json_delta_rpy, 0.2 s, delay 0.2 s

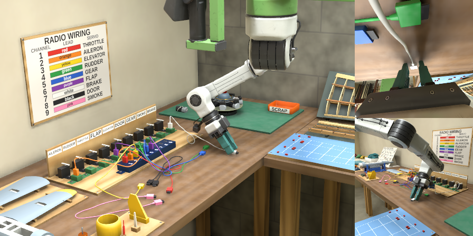R 613 -235 18, -56 -13 -82, 23 -97 0, 28. Base. Camera -406 1360 756, 59 -74 -31, -79 -61 -3

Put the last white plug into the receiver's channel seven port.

{"arm": {"position": {"x": 0.2, "y": -1.1, "z": 0.0}, "grip": 0.00}}
